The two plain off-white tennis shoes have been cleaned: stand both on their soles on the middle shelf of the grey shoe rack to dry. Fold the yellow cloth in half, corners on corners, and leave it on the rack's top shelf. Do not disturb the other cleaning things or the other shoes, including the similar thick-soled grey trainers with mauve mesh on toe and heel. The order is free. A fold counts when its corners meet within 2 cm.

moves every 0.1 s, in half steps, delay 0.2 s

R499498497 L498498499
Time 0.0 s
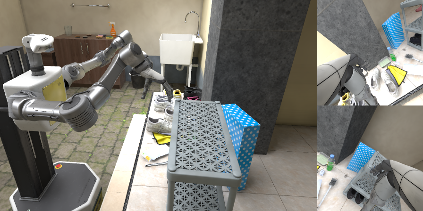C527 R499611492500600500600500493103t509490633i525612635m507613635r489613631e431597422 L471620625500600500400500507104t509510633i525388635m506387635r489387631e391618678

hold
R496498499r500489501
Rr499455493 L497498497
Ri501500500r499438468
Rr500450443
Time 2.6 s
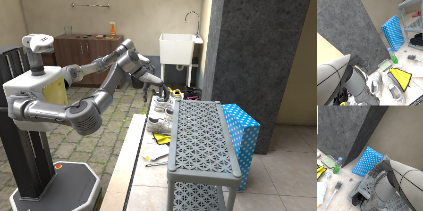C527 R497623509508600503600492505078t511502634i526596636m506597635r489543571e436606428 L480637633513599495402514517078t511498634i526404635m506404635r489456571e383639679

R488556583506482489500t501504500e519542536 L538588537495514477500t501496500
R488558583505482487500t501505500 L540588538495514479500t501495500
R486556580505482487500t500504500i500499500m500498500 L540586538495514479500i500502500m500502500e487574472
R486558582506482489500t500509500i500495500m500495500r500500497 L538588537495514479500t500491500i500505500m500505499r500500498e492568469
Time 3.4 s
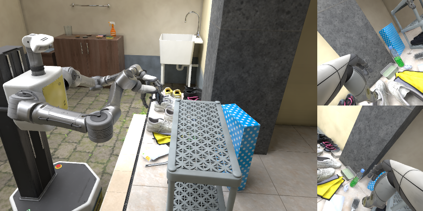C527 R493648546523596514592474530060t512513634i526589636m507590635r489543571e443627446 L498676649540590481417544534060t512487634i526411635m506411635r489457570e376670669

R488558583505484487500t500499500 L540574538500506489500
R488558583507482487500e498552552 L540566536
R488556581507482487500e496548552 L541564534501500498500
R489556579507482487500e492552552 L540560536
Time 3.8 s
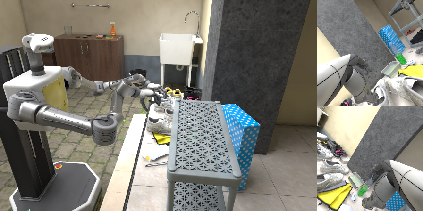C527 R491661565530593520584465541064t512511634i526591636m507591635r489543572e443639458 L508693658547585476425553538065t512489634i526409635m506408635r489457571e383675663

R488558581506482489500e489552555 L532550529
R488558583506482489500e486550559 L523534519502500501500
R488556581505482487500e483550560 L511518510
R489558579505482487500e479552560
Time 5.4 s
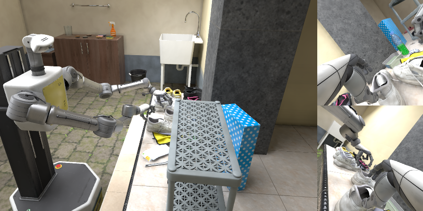C527 R485708621538585536562447558065t512510634i526592636m507592635r489543572e430660503 L518708666547585476425553539065t512489634i526409635m506408635r489457571e395675657

hold
R499496497 L498496499
R497494497 L496494499
hold
hold
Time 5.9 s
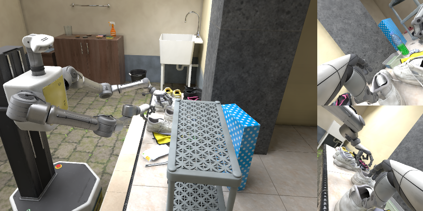C527 R485707621538585536562447558065t512510634i526592636m507592635r489543572e431660503 L518708666547585476425553539065t512489634i526409635m506408635r489457571e395675657

R499498497 L498496499
hold
R498502499t500502500i500498500m500498500 L499500497t500497500i500502500m500502500
R496522501t501505500i500495500m500495500e491504514 L496520499t501495500i500505500m500505500
R493542502m500495500e486510521 L494542498t501495500i500505500
R493552502501502498500t501505500i500495500m500495500e477524522 L494552498t501496500i500505500m500505500
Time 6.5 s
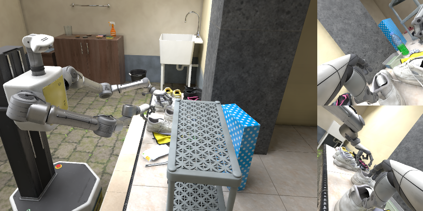C527 R484708621538585536562447558063t512511634i526590636m507590635r489543572e430660504 L518708666547585476425553539062t512488634i526410635m506410635r489457571e395676657

R494554500t501504500i500495500m500495500 L496554499t501496500i500505500m500505500
R494550498t501504500i500495500m500495500 L496550499t501496500i500505500m500505500
R496544499t501504500i500495500m500495500 L497544497t501496500i500505500m500505500
R498532499t501504500i500494500m500495500 L499532497t501497500i500505500m501504500
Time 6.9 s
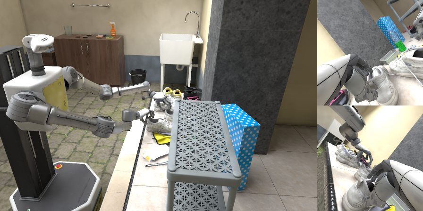C527 R483720622539585536562447558050t513517634i526584636m507583635r489543572e425666507 L517720666547585476425553539049t513482634i526417635m506416635r489457571e398679653

R499520497t501504500i500494500m500495500 L499520497t501497500i500505500m501504500
R499508497t501503500i500494500m500495500 Lt501497500i500505500m500504500
Rt501503500i500494500m500495500 Lt501496500i500505500m500505500
Rt501503500i500499500m500495500 L496496499i500505500m500505500
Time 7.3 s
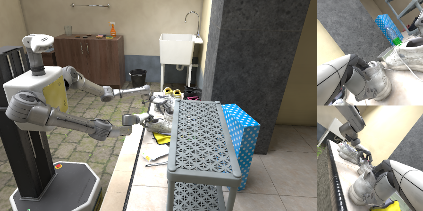C527 R483727621539585536562447558038t514522634i526577636m507577635r489543572e421670510 L517727666547585475425553539039t514478634i526423635m507422635r489457571e400679651

Rt501504501m500495500 Lt501497500i500505500m500504500
Rm500495500 Lt501497500i500501500m500505500
Rt501504500m500495500 Lt501496500m500505500
Rt501506500m500495500 Lm500505500
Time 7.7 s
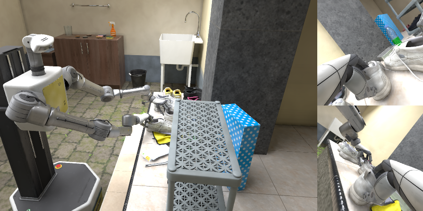C527 R483727622539585536562447558030t515526634i526575636m507570635r489543572e421670510 L517727666547585476425553539030t515474634i526428636m507428635r489457571e400679651

Rt501506500m500495500 Lt501496500m500505500
Rt501505500m500495500 Lm500505500
R499496497500500500500t500500499m500495500 Lt500501500m500505500
Rt501506498i500496499m500497498 Lm500505500
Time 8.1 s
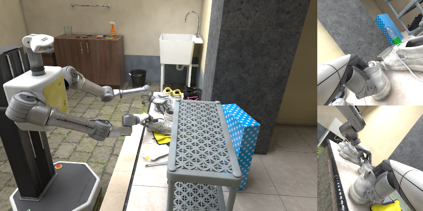C527 R483727621539585536562447558022t515531635i526576636m507564636r489543572e421670510 L517727666547585476425553539024t515471634i526427636m507435635r489457571e400679651

Rt502516496i499491498m500494496r500500497 Lm500505500
Rt502524492i499488497m499490494 Lm500505500
R496494499t502518495i499493499m499492496r500500497 L499494497m500505500
R496482499t501518495m499491496r500500497 L498484499t501491498i499505499m499503498r500500499
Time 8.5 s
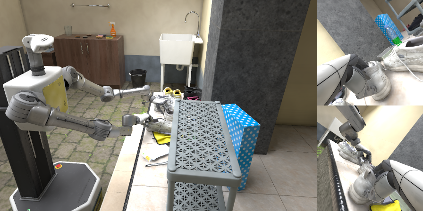C527 R483727621539585536562447558017t516534634i525572635m507563635r489544570e421670509 L517727666547585476425553539022t515472634i526427636m507441635r489457571e400679651

R498466499t501520493i500495499m500490495r500500497 L498466499t502481495i499509497m499506495r500500497
R498440499t502523492i500493498m500489494r500500497e527464489 L498440499t502479494i499509497m499507495
R497422497t502524491r500501497e538452484 L497424497t502478494i499508498m499508496r500500497
R497424497t502523492m498488494r500501497e531458485 L497424497t502478493r500500497
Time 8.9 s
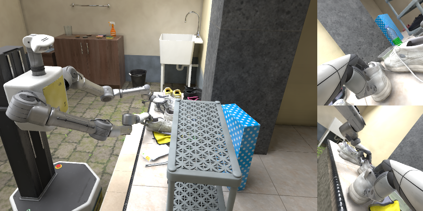C527 R483723622538585536563448558015t516534634i525570634m507562635r489544566e425666507 L517723666546585476424552539016t515470633i525431634m507444634r489456569e398678653

R499442497t501523492m498488494r500501497e520470492 L497440497t502477493i499508498m500509496r500500497
R498468499t501523492e508484501 L498464499t501477493r500499497
Rt501523492r500501498 Lt501477492i499509498m499510495r500499497
R498494499t501522491i500496499 Lt501476492r500499497
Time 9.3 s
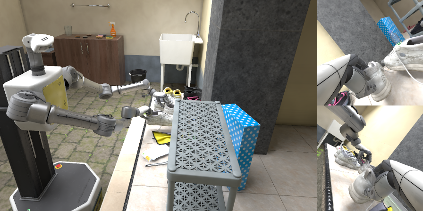C527 R483710621538585536563448558014t516535634i525569634m506562635r489545562e431658504 L517710666546585476424552539013t516468634i525433634m507444634r489456565e395676657

R499494497t501523491r500502499 Lt501476492r500499497
R497494497501500496500t501523492 Lt501475492i500508498
Rt501522492 L497494497499500496500t501475492r500499499
Rt501522492 L497494497t501475492m500509496r500499499
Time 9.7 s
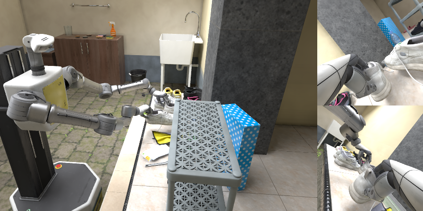C527 R483709621538585536562448558013t516536634i525568634m507562635r489547560e431658504 L517709666546585476424552539013t515468634i524434634m506445634r489455561e395676657

Rt501522492 Lt501475491
Rt500522492i500497500 Lt501475491m500509495
Rt500522492 Lt500475492i499506499
Rt500522492 Lt500475491
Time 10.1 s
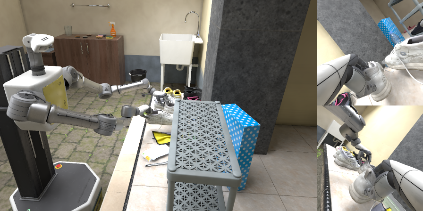C527 R483709621539585536562447558013t516536634i525568634m507562635r489547560e431658504 L517709666547585476425553539012t515468634i525435634m506445635r489454560e395676657

Rt500522492i500495499 L496492499t500475491
R496488486501498496500t500522492 L497486497t500475491i499508498
R495474466501496496500t500522492 L495478496499502497500t500475491
R493458442501492496500t500522492i500496499m499488494 L493466495t500475492
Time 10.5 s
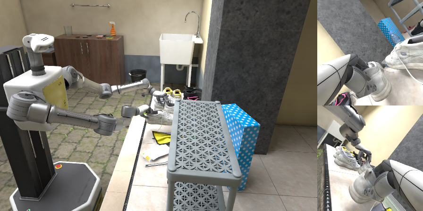C527 R483709621539585536562447558014t516535634i525569634m507562635r489547560e431658503 L517709666547585476424553539012t515468634i525434635m507445634r489454560e394676657

R490446422500488494500t500522492e543464409 L493456495497504497500t500475491i499507498m499508496
R488438409500486494500t499522492e542454394 L493450495497504497500t500475491
R489438407502486494500t499522492e532454392 L493448495499504497500t500475491
R489438407502486494500t499522492 L491450495499504497500t500475491
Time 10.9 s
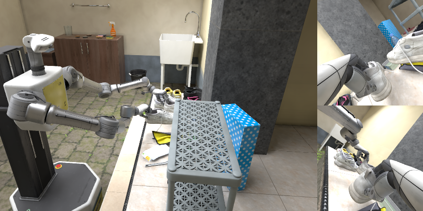C527 R482701608538584539557446562013t516535634i525568634m506562635r489547560e440651484 L516703665547585474426553540012t515468634i525434634m506445635r489454560e393674659

R487438406501486496500t499522492 L491450495499506497500t499475491
R487436406501486496500t499522492 L491450495499506497500t499475491
R489438407500486494500t499522492e502448399 L493448495t499475491
R489438407500486494500t499522492 L492450497499504497500t499475491
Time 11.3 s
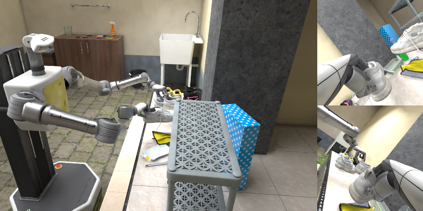C527 R479688588536583543549444567013t516535634i525568634m506562635r489547560e443641460 L515693664546585473427553543012t515468634i525434634m506445635r489454560e393670662

R489436407501486496500t499522492i500497500 L491450497497506497500t499475491
R489438407501486496500t498522492 L492450493t499475491
R487438404502486494500t498522491 L491450490499504497500t499475491
R487438404502486494500t498522492e463460406 L489452488499506497500t498475491
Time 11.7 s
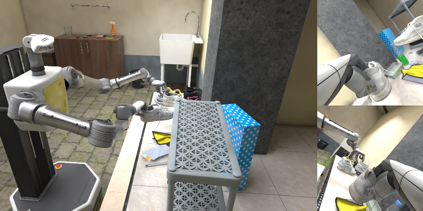C527 R477675569534582547541442571014t516535634i525569635m506562635r489547560e440631438 L514683664545584471429554545012t515468634i525434634m506445635r489454560e392667665

R487438404502484494500t498522492i500495499 L490452486499506497500t498475491
R487440404501484496500t498522492 L487454476499506497500t498475491
R488448402501486496500t498522492 L484454467497510497500t498475491
R487452400502486494500t498522492i500496499 L480452448497516497500t498475491
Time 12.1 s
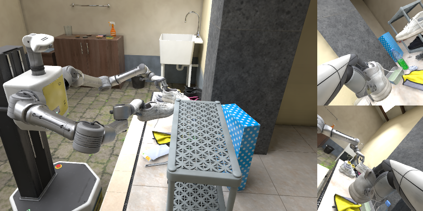C527 R474662549531580551531441575013t516535634i525569635m506562635r489547560e431622418 L512674661544584469431554548012t515468634i525434634m506445635r489454560e392663667

R486458395502486494500t498522492 L474454425495522496500t498475491e501496504
R487464393501486496500t497522492 L470460406496526494500t498475491
R488470392501484498500t497522491i500497499m500488493 L468472399495526496500t497475491
R488474392501484498500t497522491 L469478396495524496500t497475491
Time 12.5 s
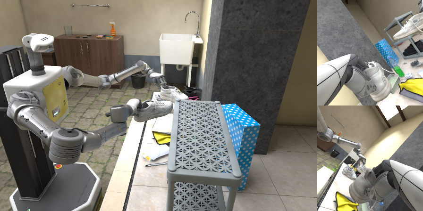C527 R472653528528579554522440577013t516535634i525569634m506562635r489547560e416620400 L507665648541583462438555555012t515468634i525434634m506446635r489454560e391662668

R486482389503484499500t497522492 L469480396495524496500t497475491
R486488389502486501500t497522492 L469478398495526496500t497475491
R486494389502486501500t497522492 L469478396495526496500t497475491
R486496391501486498500t497522492 L469480396494524498500t497475491i499506499
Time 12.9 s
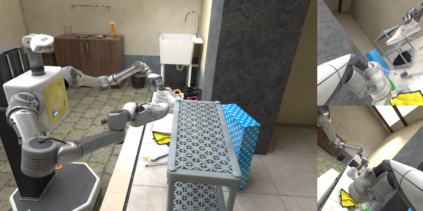C527 R469649505522579557513440579013t516535633i525569634m507562635r489547560e400620388 L501660625535582454450557565012t515468634i525434634m506445635r489454560e392665666

R486498389501486498500t497522492 L469480398494524498500t497475491
R486498389502484501500t497522492 L469480398495526496500t497475491
R488498390502484501500t497522492 L469478398495524496500t496475491i499508498m500507496
R490498390502488501500t496522492 L469480396494524498500t496475490
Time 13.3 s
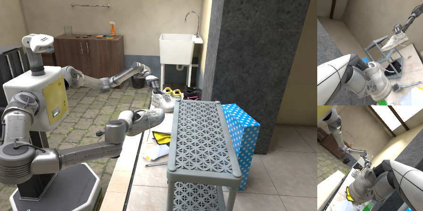C527 R466649481517580558504440580013t516535633i525569634m507562635r489547560e388618382 L494657602526581447463559572012t516468634i525433635m506446635r489454560e397668662

R493498389501490498500t496522492 L470480398492524497500t496475490
R495498388501498498500t496522492 L473480397492526497500t496475491
R497498390502510501500t496522492i500497500 L475480398495526496500t496475491
R498500391502518501500t496522492 L480482395495520496500t496475491
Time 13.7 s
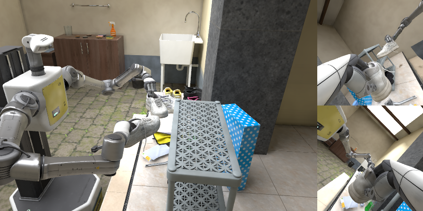C527 R464649458512580559498440580013t516535633i525569634m507562635r489547560e380616379 L487653580517579441477561576012t516468634i525434635m507445635r489454560e405670655

R501498390503520499500t496522492 L489484394494514498500t496475491
R504498393501520498500t496522492i500496499 L497486395t496475491
R509500393500520500500t496522492 L506488394496496499500t495475491
R518502409502524501500t496522492 L514490395496488499500t495475491i500507498
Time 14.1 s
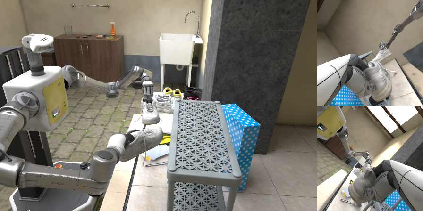C527 R464649434519579558508440579014t516535633i525570635m507562635r489547560e371613377 L484650556510578439488562577012t516468634i525434635m507445635r489454560e416671645

R529502432501530498500t496522492 L520492397496486499500t495475491
R537502456501534498500t496522492 L522494397496484499500t495475491
R538500475501536498500t496522492 L520494397496484499500t495475491i499506498m499507497
R541500487501538498500t496522492 L514494395497478497500t495475491
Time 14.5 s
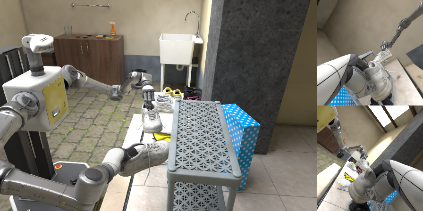C527 R470651416529580553524440577014t516535633i525569634m507562635r489547560e368613376 L488649533514578439483562576012t516468634i526434635m507445635r489454560e426671632

R545500493501538496500t496522492 L510496395497470497500t495475491
R548500496501538496500t496522492i500497499 L506498394496464499500t495475491m499508496
R549500498501538496500t496522492e504502501 L508500395494462498500t495475491i499505499e500550364
R554500498501536498500t495522492e514506503 L509500410495462496500t495475491e488548366
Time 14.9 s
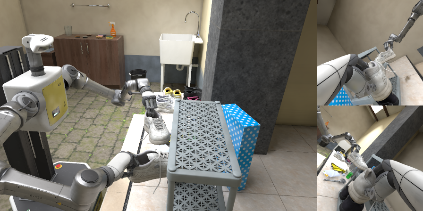C527 R480652413542580543543440568013t516535633i525569634m507562635r489547560e366612376 L491649509524579443470562573012t516468634i526435634m507445635r489454560e431677611

R560500498500530500500t495522492i501498500 L509502433497462497500t495475491e485534386
R567498496502524501500t495521492m498487493 L512502447497460497500t495475491i499506498e492514416
R575498497502520501500t495521492 L517504451497460497500t495473491i499508498m499509496e502498435
R567504496501516503500t495521492 L519504452497460497500t495473490e510486442
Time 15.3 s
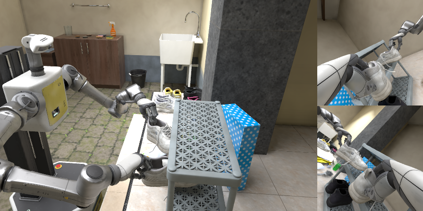C527 R493653411550580533559441555014t516536633i526569634m507562635r489547560e371614377 L494650491538578451452562562012t516468634i525434635m507445635r489454560e430683588

R549512498501512504500t495521492 L521504452499460497500t495473491e514476443
R526514499501508504500t495521492m500488494 L524502456499462497500t495473490e518466445
R508512501501504503500t495521492m500489494 L527502459499462497500t494473490e523458447
R501508503t495521492 L531502462498462499500t494473490e527448448
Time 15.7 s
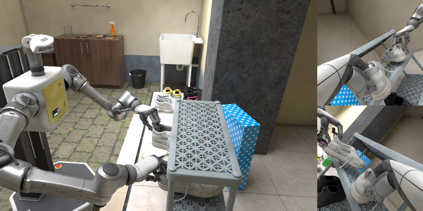C527 R506656410549582528567443548013t516535633i526570635m506561634r489547560e381616379 L499651480550578464436562545012t516468634i525435635m507445635r489454560e433677576

Rt495521492 L534502465500462500500t494473490e530438447
Rt495521492 L537500468500462500500t494473490e525434441
Rt495521492 L539500469500462500500t494473490e511444427
Rt495521492 L532504475499468502500t494473490e503454433
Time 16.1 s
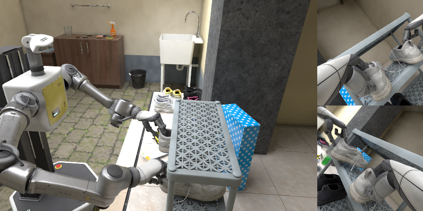C527 R507659410548583528568444547013t516536633i526570635m507561634r489547560e381617379 L507653472557579480425561526011t516468634i525435634m507445635r489454560e439665565

Rt494521492 L521514484501478504500t494473490e503462455
Rt494521492 L512516496501488503500t494473490e508470477
Rt494521492 L504514501499494502500t494473490e506482494
Rt494521492 L499508504499498502500t494473490i499506498e504490499
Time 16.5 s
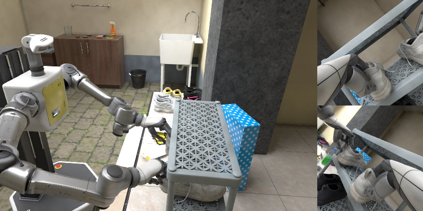C527 R507659410548583528568444547013t516536633i526570635m507561634r489547560e381617379 L513656467557582492419558511011t516468634i525435634m507446635r489454560e440656555

Rt494521492 L499502504t494473490e501498498
Rt494521492 Lt494473490
Rt494521492 Lt494473490i500506499m499509495
Rt494521492 Lt494473490
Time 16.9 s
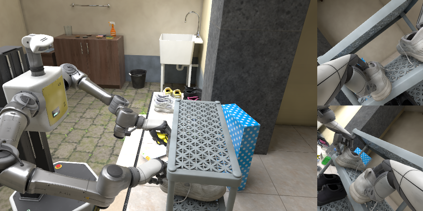C527 R507659410548583528568444547014t516535633i526570635m507561634r489547560e381617379 L514658467555583493418556509011t516468634i525435634m507446635r489454560e441655555

Rt494521492 Lt494473490
R497494503t494521492 Lt494473490
R496494505t494521492 L495496507t494473490
R495494507t494521492 L497496508t494473490
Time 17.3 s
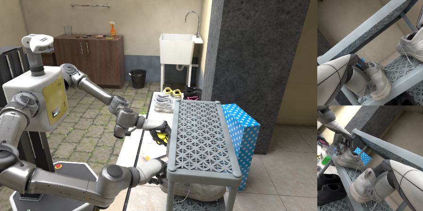C527 R507659410548583528568444547014t516535633i526570635m507561634r489547560e381617379 L514658467555583493418556510012t516468634i526434635m506446635r489454560e441655555

Rt494521492 L498496506t494473490
R499494504t494521492 Lt494473490
Rt494521492 Lt494473490
Rt494521492 Lt494473490
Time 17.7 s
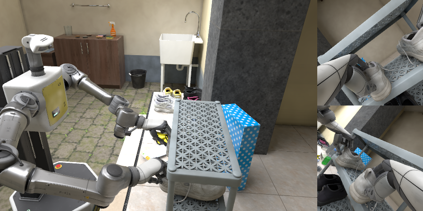C527 R507659410548583528568444547014t516535633i526570635m507561634r489547560e381617379 L514658468555583493418556510012t516468634i526434635m506446635r489454560e441656556

R497496501500500500500t495516495m499491496 L497496501500500500500t496480494i499505499m500507497
Rt498505499i500499500m500497499 Lt498493498i500502499m500502499
Rt500499500i500501500m501500500 L497496503t500501500i500500499m499500500
Rm500500499 Li500499500m499499500
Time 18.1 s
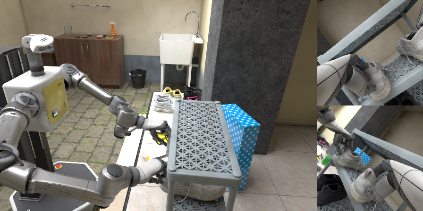C527 R507659410547583528569445547014t516535634i526570635m506561635r489547560e382617379 L514658467554584493417555510013t515469634i526434635m506446635r489454560e441656555

Rt500501499i500501500m499500499
R497494503t500501500i500501500m499500499 Lt500499499i500499500m500499499
Rt500499500i500503500m500502499 Lt500501500i500497500m500498499
Rt499494500i500507500m500508499r500498503 Lt499505500i500493500m500491499r500501503
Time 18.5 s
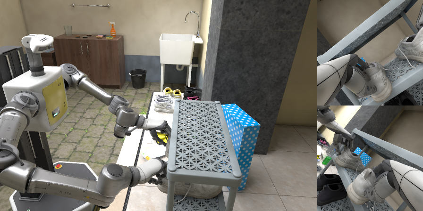C527 R507659410547583528569445547019t516532633i526572635m507564636r489547560e381617379 L514658468555583493417555510017t515471634i525432635m506443636r489454560e441656556

Rt498488500i500512500m500516498r500497507 Lt499508500i500488500m500484499r500501506
Rt497484500i500514500m499520498r500497507 Lt498512500i500488500m501478499r500501506
Ri500511500m500515500r500499506 Li500490500m501482500r500501506
Rt498491500i500510500m500509501r500500504 Lt499508500i500491500m501487501r500501505
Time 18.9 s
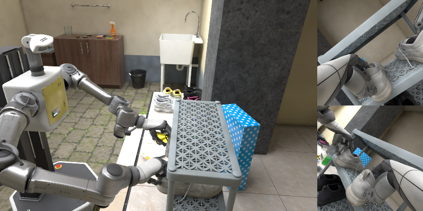C527 R507658410548583528568444547040t514524634i526583635m507577634r489544565e381617379 L514658468555583493417556510035t514477634i525422635m506430634r489455565e441656556

Rt499494500i500507500m500505501 Lt499508500i500491500m500491501r500501504
Ri500504500m500503501r500500502 Lt499508500i500491500m500492500
Ri500500501 Lt499504500i500496500m500495500
Rt500499500i500498500 Lt500501500
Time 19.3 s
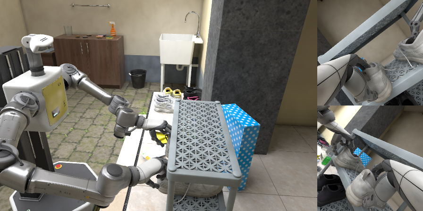C527 R507658410548583528568444547064t512512634i526595635m507590635r489544570e381617379 L514658468555583493418556510061t512488634i525409635m507412635r489456571e441656556

Ri500497500 Lt500499500i500502500
Ri500497500
Lt500499500
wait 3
R499494502 L497496501501500498500
R497484501506498496500 L497484501499500491500
